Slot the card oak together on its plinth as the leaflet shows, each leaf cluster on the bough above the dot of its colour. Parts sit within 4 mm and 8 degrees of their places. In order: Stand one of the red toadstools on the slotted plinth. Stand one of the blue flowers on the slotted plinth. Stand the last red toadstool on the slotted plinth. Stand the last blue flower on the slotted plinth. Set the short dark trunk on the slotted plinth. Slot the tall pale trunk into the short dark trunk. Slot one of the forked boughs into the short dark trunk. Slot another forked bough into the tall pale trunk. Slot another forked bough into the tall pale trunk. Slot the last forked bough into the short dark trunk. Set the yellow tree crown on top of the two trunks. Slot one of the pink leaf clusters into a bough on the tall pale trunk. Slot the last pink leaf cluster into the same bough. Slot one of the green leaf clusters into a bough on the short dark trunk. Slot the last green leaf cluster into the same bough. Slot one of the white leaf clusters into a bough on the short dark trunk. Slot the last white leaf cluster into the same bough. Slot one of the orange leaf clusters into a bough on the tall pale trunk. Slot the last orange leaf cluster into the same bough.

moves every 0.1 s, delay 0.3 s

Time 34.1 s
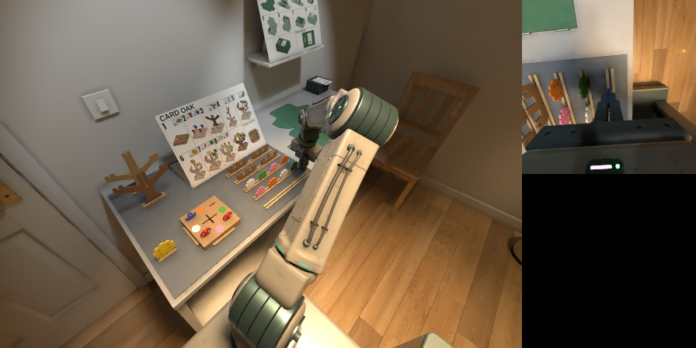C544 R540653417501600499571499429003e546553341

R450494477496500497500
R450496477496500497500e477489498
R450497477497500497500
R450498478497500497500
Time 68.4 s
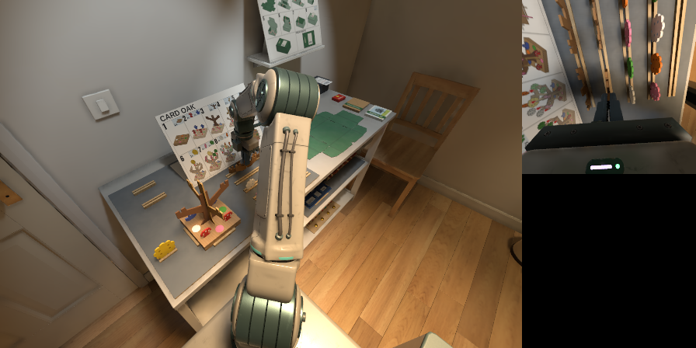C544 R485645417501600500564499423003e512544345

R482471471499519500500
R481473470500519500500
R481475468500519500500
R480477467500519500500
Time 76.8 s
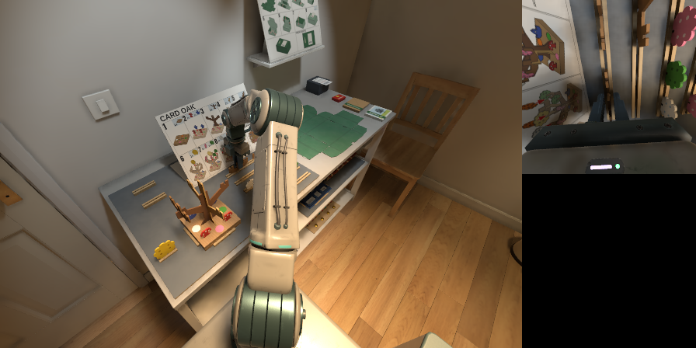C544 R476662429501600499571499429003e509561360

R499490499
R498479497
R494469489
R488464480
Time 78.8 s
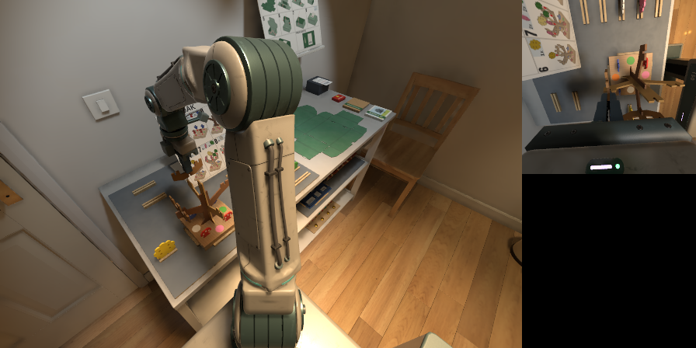C544 R443619376501600500571499429004e498527318

hold
hold
R500501500
R500502500501500501500e504501502
R500504501e504501502
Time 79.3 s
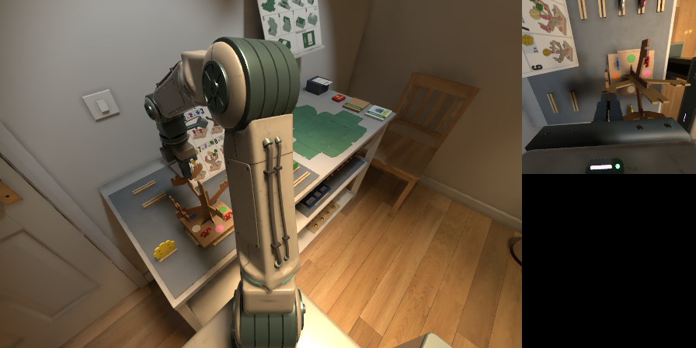C544 R443623376501600499571499429004e498527318

R500504501
R499504500
R500504500
R501505500
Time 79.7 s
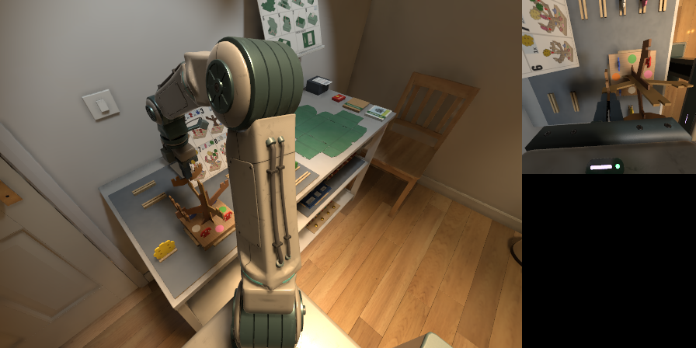C544 R443624376500600500571500429004e499527319

R500505500
R500505500
R500504500
R500504500
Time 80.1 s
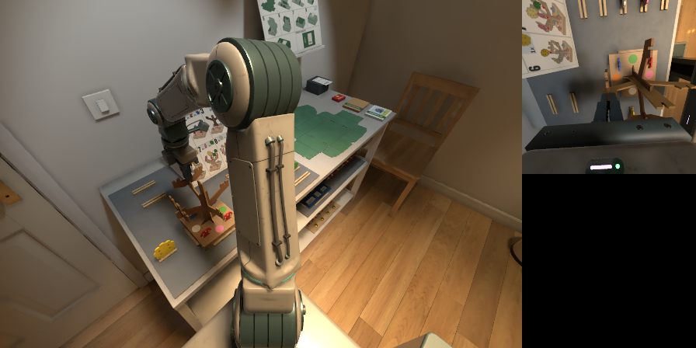C544 R443626376500600500571500429004e499528320

R500505500
R500505500
R500505500
hold
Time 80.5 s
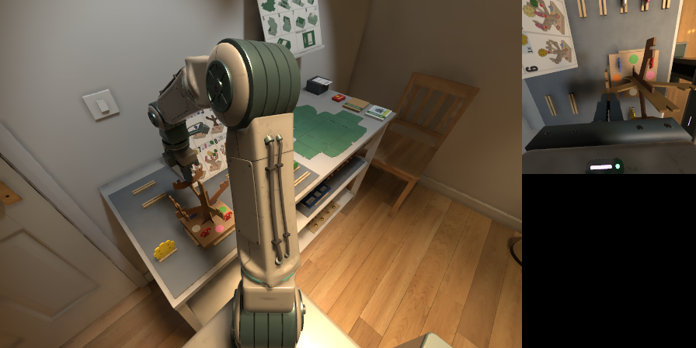C544 R443628376500600500571500429004e498528321

R500501499
hold
R500500500
hold
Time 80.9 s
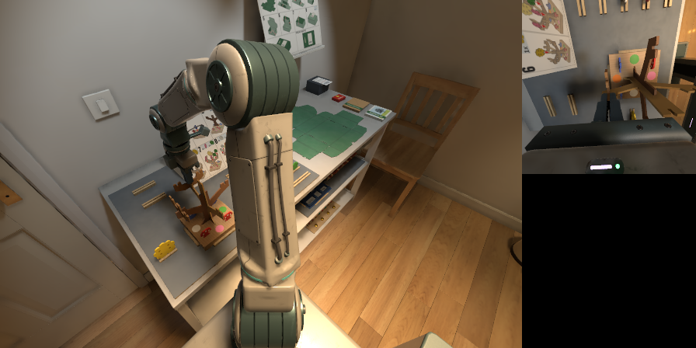C544 R443629376500600500571500429004e498529322

R500500500500500500522
R500500500
hold
hold
R500494500
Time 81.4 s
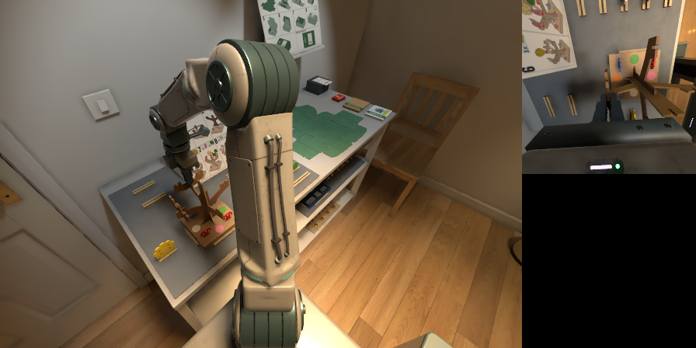C544 R443629376500600500571500429021e498528322

R500484500
R506477505
R516475515
R526482526500500500504
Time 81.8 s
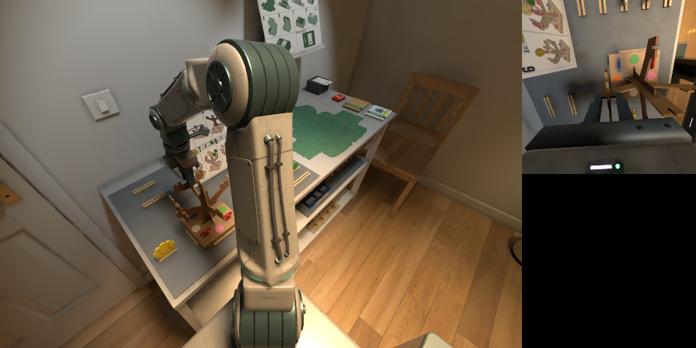C544 R443629376500600500571500429026e498528321

R533495533
R537506537
R538512538
R537514537
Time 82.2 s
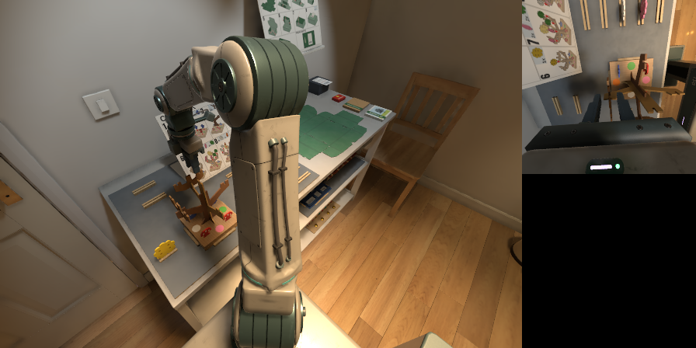C544 R449619382500600501571500429030e501527319

R537516536
R537517536
R536518536
R536519536
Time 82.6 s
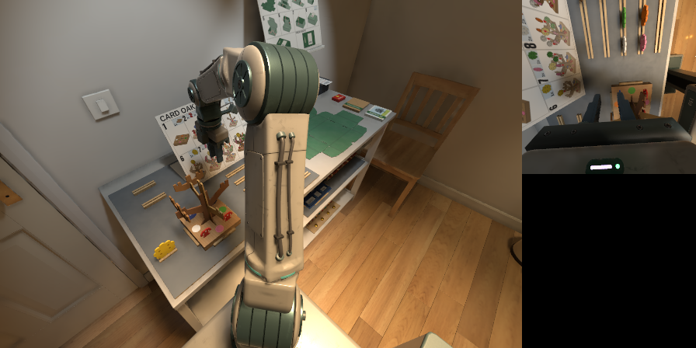C544 R465623398500600500571500429030e506531328

R536519536e517523527
R536519535500500499500
R536520535
R535521535
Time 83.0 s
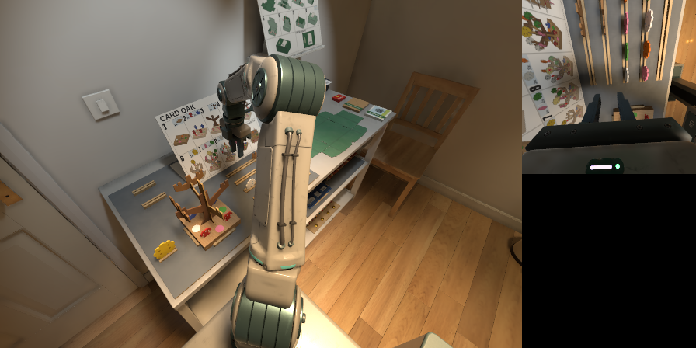C544 R480631414500600500571500429030e512539339

R535522535
R533524533
R531527530
R523530523
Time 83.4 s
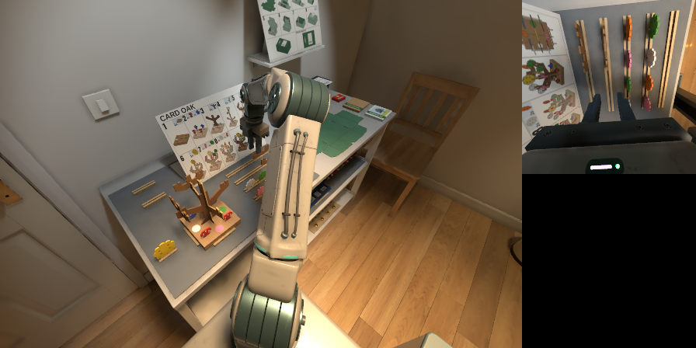C544 R496640429501600499571499429030e519550350

R512532512
R503528504
R500521501
R500513500
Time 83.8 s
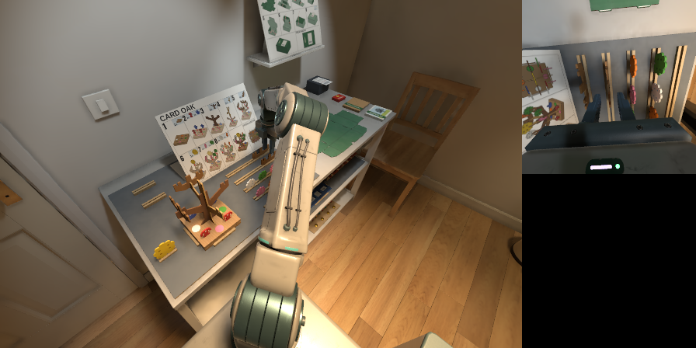C544 R509651442501600499571499429030e523565360

hold
R500501499
hold
hold
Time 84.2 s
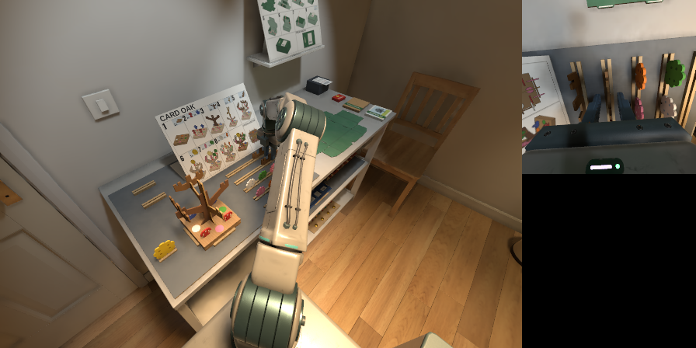C544 R510661443501600500571499429030e523569363

R500500500500500500470
hold
hold
hold
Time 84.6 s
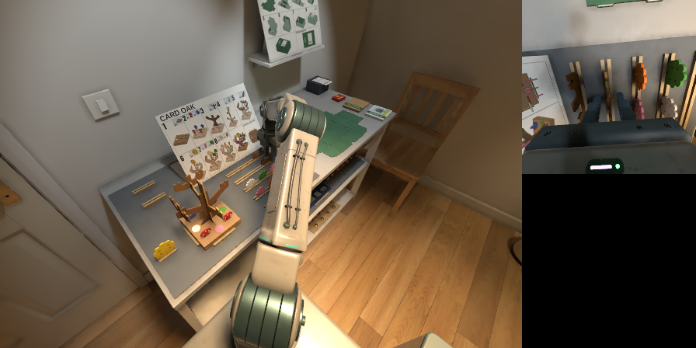C544 R510661443501600500571499429027e524569363

R500494500
R500485500
R497474494
R492466483
R488465470
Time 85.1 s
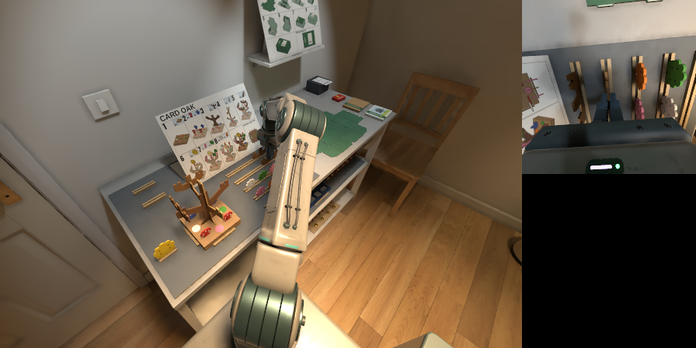C544 R510661443501600500571499429004e523569362

R484469461
R482474455
R480478453
R480479452
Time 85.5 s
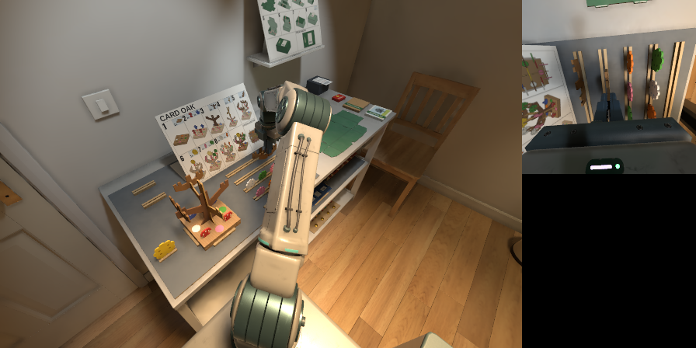C544 R507648436501600500571499429004e523558355

R480480452e494469463
R480481452
R480482451
R480482451
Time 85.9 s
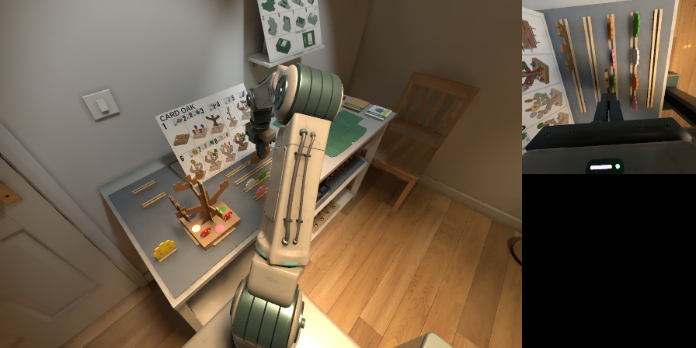C544 R499637416501600500571499429004e520541339

R479482451
R479482451
R480483451
R480484451
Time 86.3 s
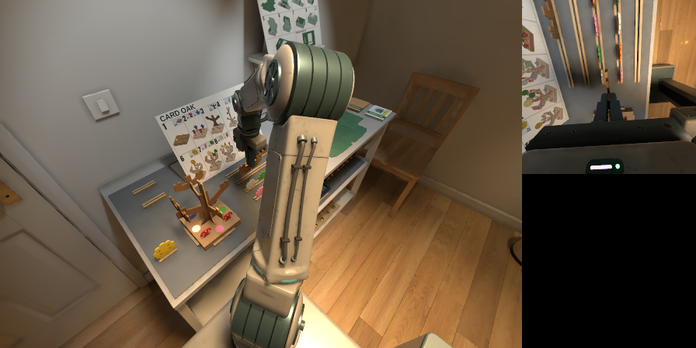C544 R491630395501600501571499429004e515529322

R479484451
R478485451
R479487452
R482493457
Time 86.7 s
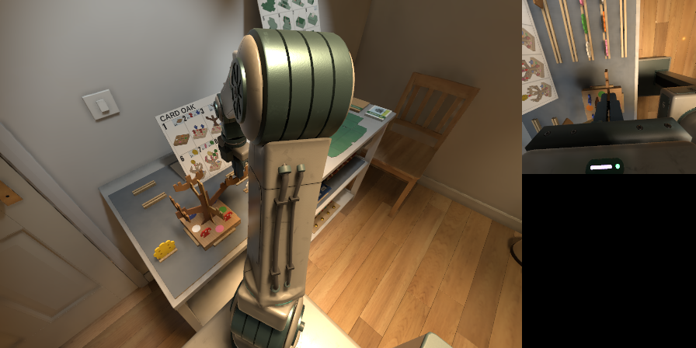C544 R482622374501600500571499429004e506521301

R485502465
R489509477
R495513490e496501497
R499512497
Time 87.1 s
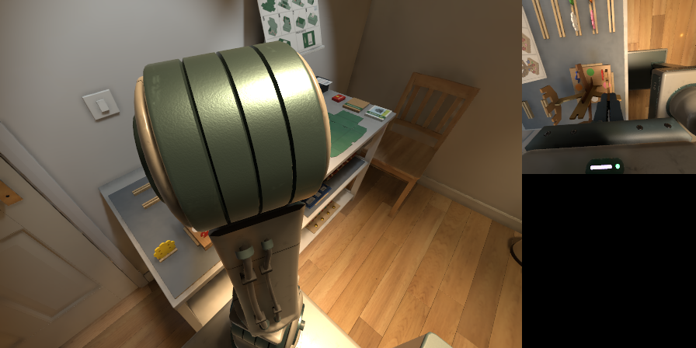C544 R474617354501600501571499429004e496520278

hold
hold
hold
R499501501
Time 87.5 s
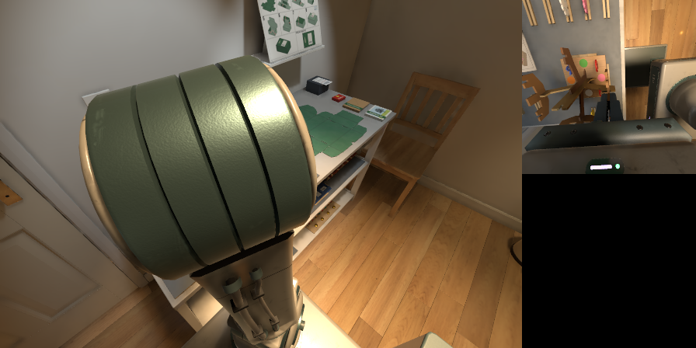C544 R471622347501600500571499429004e494520275

R499503501500501500500
R500504500
R500504499
R500504500
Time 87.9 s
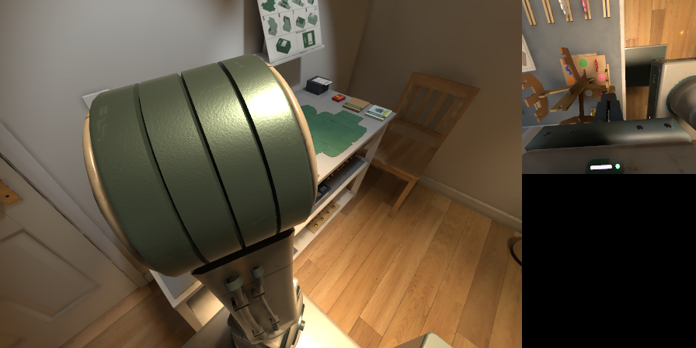C544 R471622347501600500571499429004e495520275

R500504500
R500505500
R500505500
R500505500
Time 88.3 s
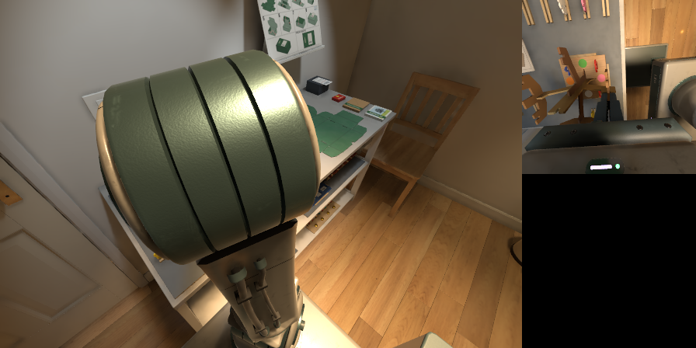C544 R471624347501600500570499429004e495520277

R500504500
R500504500
R500505500
R500505500
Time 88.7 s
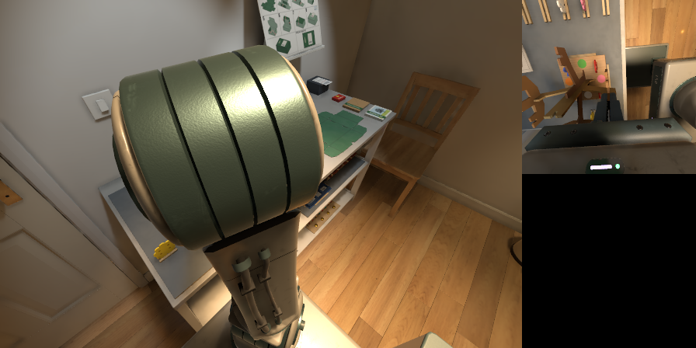C544 R471626347501600500570499429004e496520278

R500505500
hold
R500501500
hold
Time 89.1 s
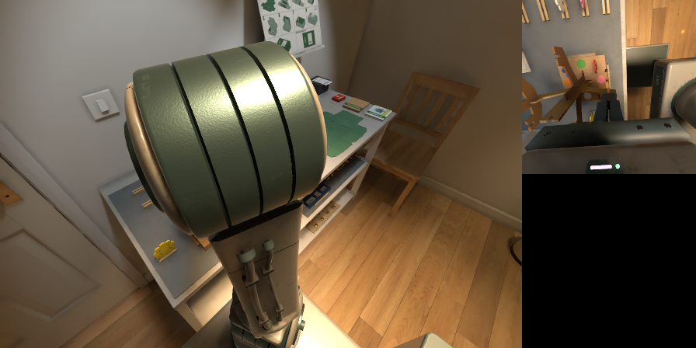C544 R471628347501600500570499429004e496520280

hold
R500500500500500501522
hold
hold
hold
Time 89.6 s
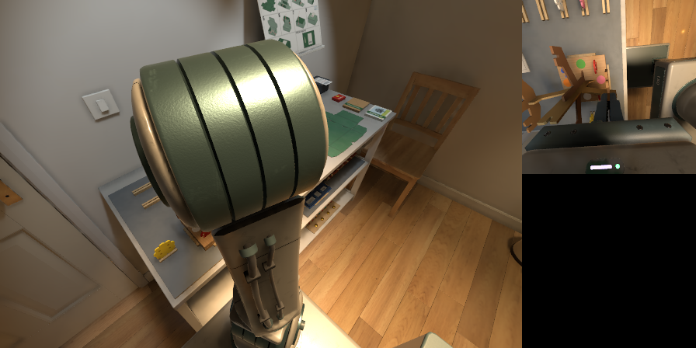C544 R471629347501600500570499429004e497519281

R500495500
R500484500
R502477508
R506475522
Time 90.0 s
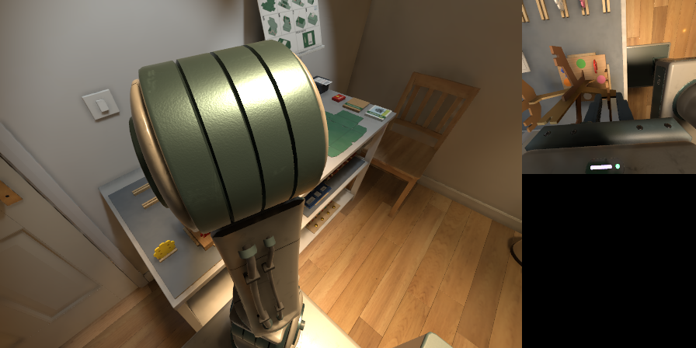C544 R471629347500600500570500429026e497519280

R511483537500500500504
R514494547
R515504551
R515509553
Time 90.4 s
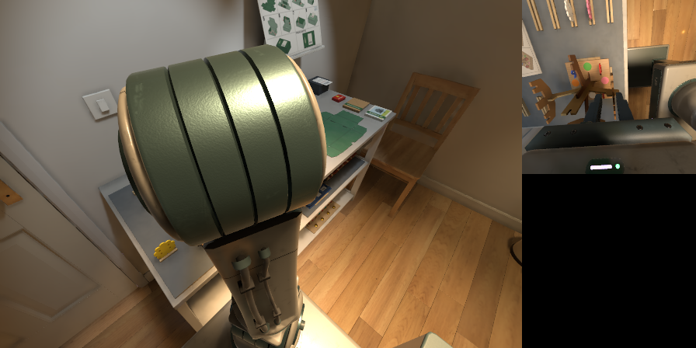C544 R473620354500600500570500429026e496520279

R514512552
R514513551e524516553
R514515551
R514516551
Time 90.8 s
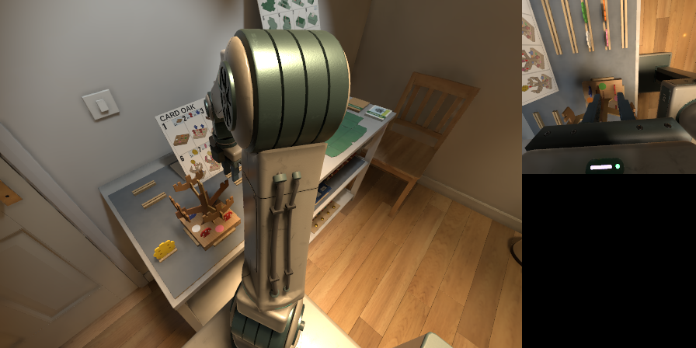C544 R479621376500600499570499429030e505521300

R513516551
R513516551
R514517550
R514518550
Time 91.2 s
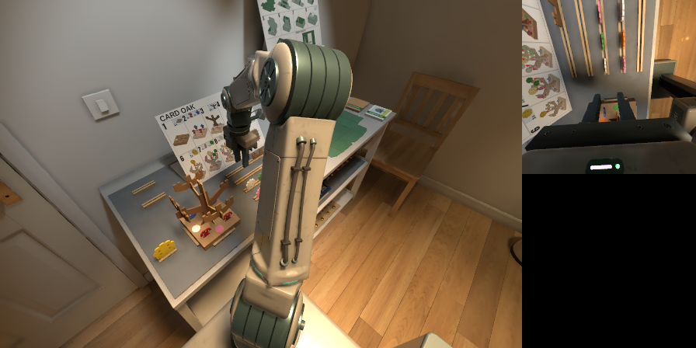C544 R485628398500600499570499429030e515529322

R513518550
R513519550
R513519550501499499500
R513520550
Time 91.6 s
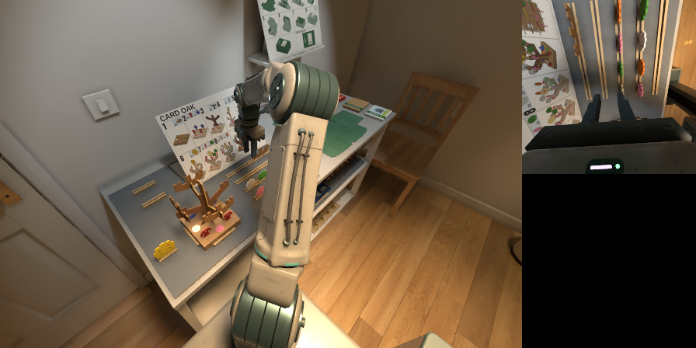C544 R491635420500600499570499429030e518542341

R512522548
R512525544
R508528533
R504531519
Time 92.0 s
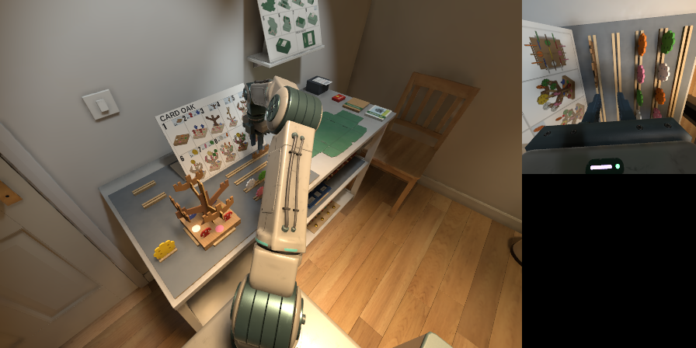C544 R497644441501600499571499429030e518559357

R501528508
R500521502
R499513500
hold
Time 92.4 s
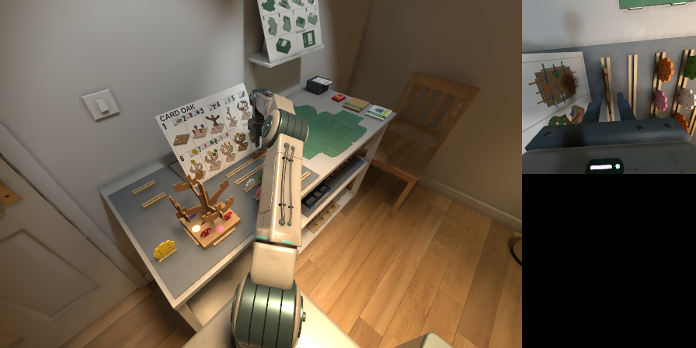C544 R500657453501600499571499429030e516577368

R500501500
hold
hold
R500500500500500500470
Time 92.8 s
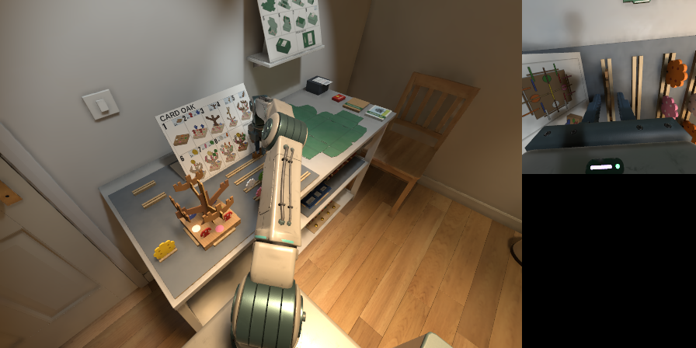C544 R500661453501600500571499429030e516580369

hold
hold
hold
R500494500
R500485500
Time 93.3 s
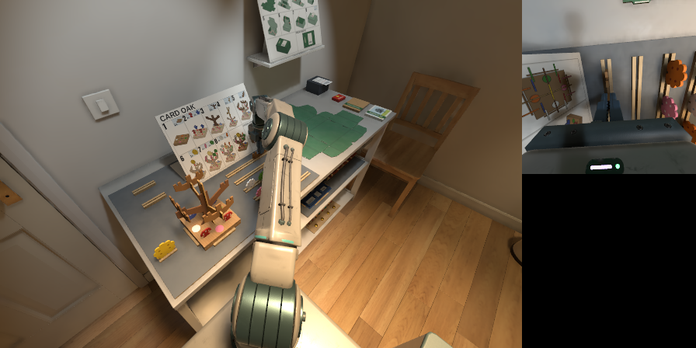C544 R500661453501600500571499429003e516580369

R499472498500503500500
R498460495500507500500
R496454490500512500500
R494456485499516500500
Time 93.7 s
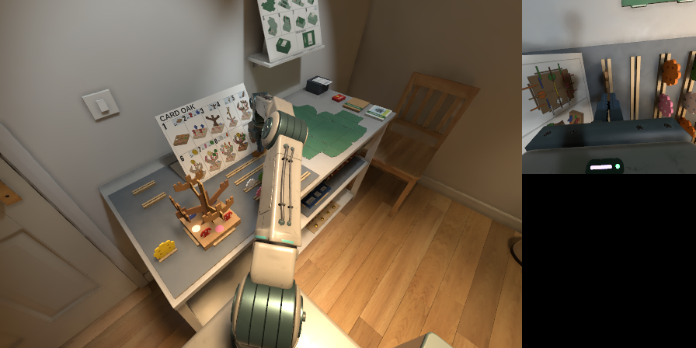C544 R500657453501600500570499429003e516579369

R492460480499518500500
R491464476500519500500e501466478
R489467471500519500500
R489470469499519500500
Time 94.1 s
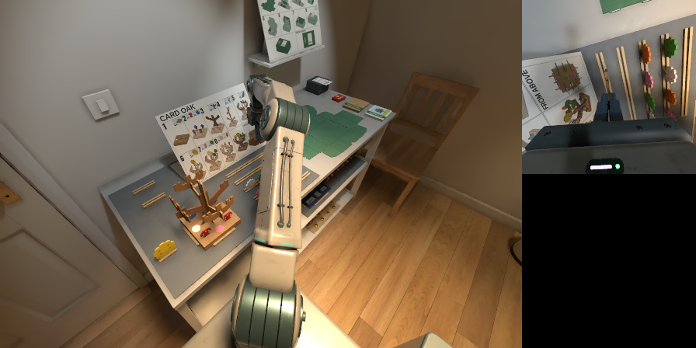C544 R498638448501600500555499416003e514568364

R487473468499519500500
R486475466499519500500
R486476464500519501500
R486478464500519501500
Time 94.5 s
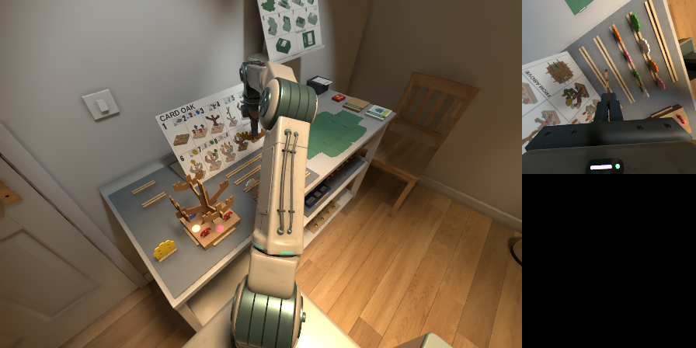C544 R493624436501600500529499404003e514553353

R487479463499519500500
R486481463499519500500
R485482462499519500500
R485483461499519500500
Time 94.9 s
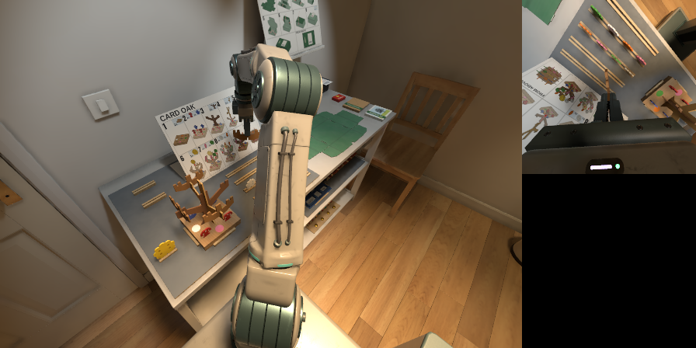C544 R487614420501600500500500400003e511539339

R485485461499519500500
R485488461500519500500
R485493460500519500500
R484498459499519500500
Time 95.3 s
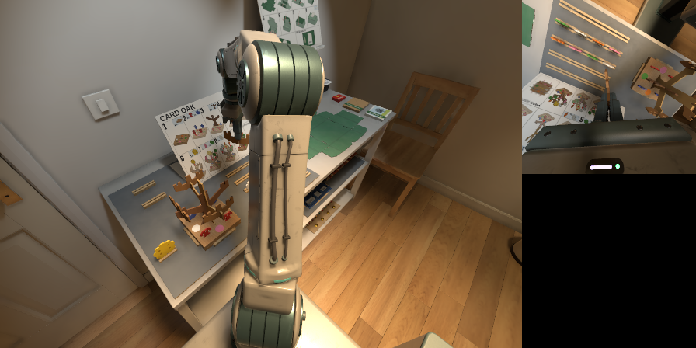C544 R481607403501600499471500404003e507529324

R485508461499519500500
R486520465499518500500
R490528474499515500500
R494531484500510500500
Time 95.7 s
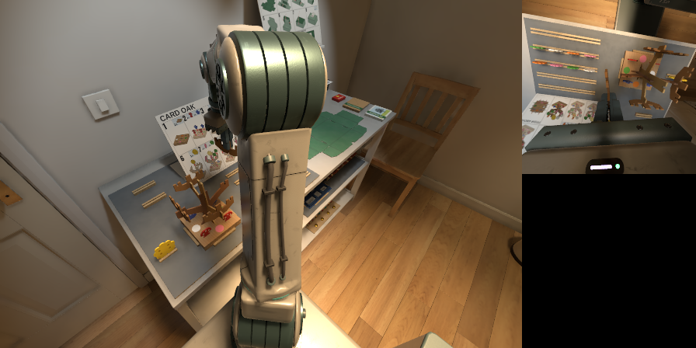C544 R474605386501600499445500417003e503523308

R497529493500505500500
R499523497
R500514500
R500505500
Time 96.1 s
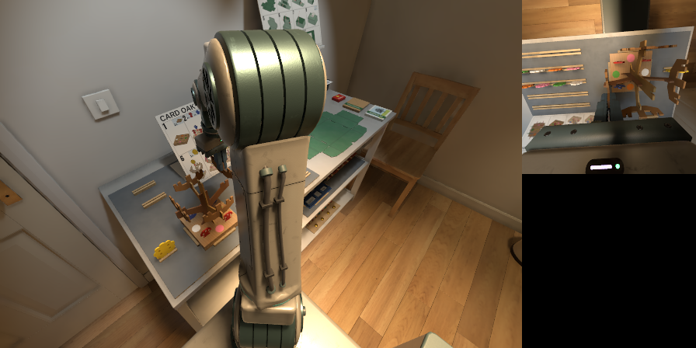C544 R471617376501600499430500429003e501522302

R500501500
hold
hold
R501501500500501500500
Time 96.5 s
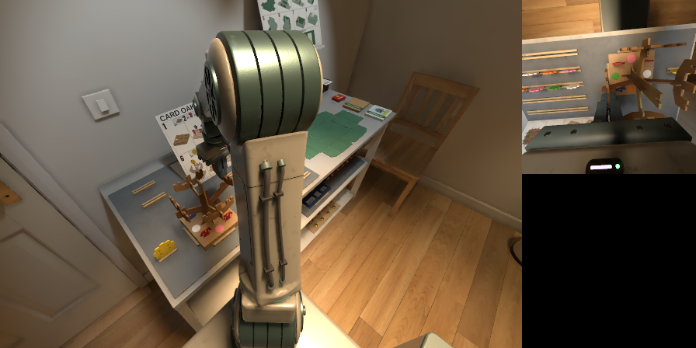C544 R471622376501600499429500429003e501522305

R501502500
R501504500
R501505500501500500500
R500505500
R500504500
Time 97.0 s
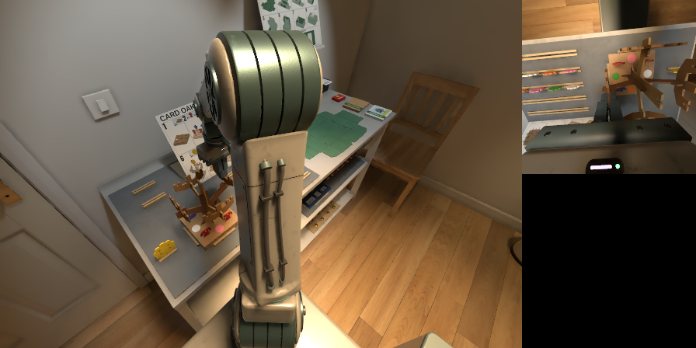C544 R471623376501600499429500430003e501522305

R500504500
R500505500
R500505500
R500505500
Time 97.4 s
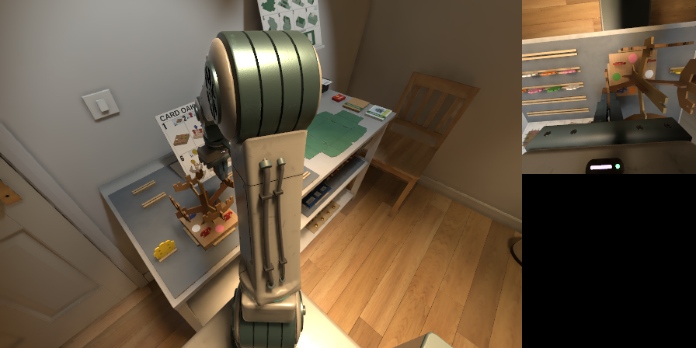C544 R471625376501600500429500430003e501522306

R500505500
R500505500
R500504500
R500504500
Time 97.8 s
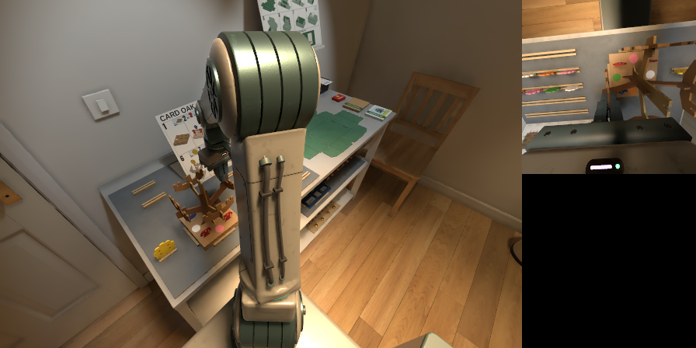C544 R471627376501600500429500430003e501523307

R500503500
R500502500
hold
hold
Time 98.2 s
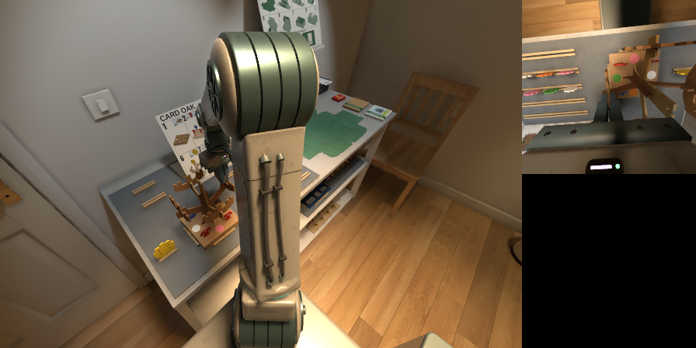C544 R471629376501600500429500430003e501523308

R500500500500500500523
hold
hold
hold
R500495500
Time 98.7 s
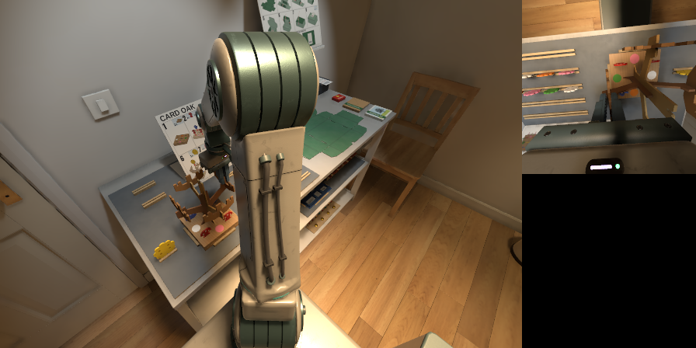C544 R471629376501600500429500430024e501523308

R500484500
R499471499500498500500
R497459497500495499500
R494457493500490497504
